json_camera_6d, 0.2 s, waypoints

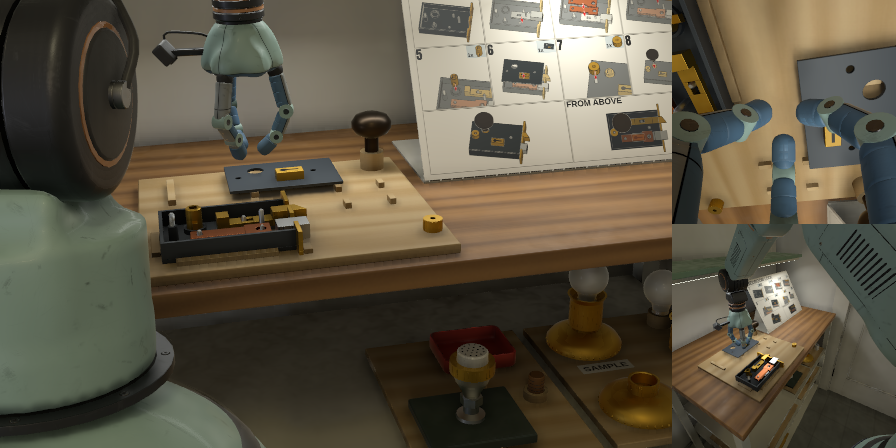R -107 -98 1135, 3 93 37, 47 -34 82, 21, tips 0 -18 147, 16 9 146, -16 9 146. Base. Camera 424, -3 -93 -38
{"arm": {"position": [-0.107, -0.098, 1.135], "rotation": [-0.883, -0.144, 0.446, 0.467, -0.342, 0.816], "gripper": 0.021, "thumb": [0.000, -0.018, 0.147], "index": [0.016, 0.009, 0.146], "middle": [-0.016, 0.009, 0.146]}, "base": [0.000, 0.000, 0.000]}

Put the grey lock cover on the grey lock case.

{"arm": {"position": [-0.086, -0.101, 1.171], "rotation": [-0.995, -0.002, 0.101, 0.094, -0.390, 0.916], "gripper": 0.021, "thumb": [0.000, -0.019, 0.147], "index": [0.016, 0.010, 0.146], "middle": [-0.016, 0.009, 0.146]}, "base": [0.000, 0.000, 0.000]}
